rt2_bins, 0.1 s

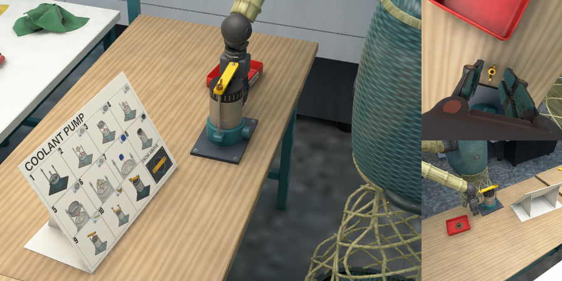R 562 -211 44, 0 0 -100, -100 0 0, 43. Camera 122 1357 1131, 25 -75 -61, -95 -31 0

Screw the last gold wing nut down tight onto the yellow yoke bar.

0 128 128 123 128 128 128 157
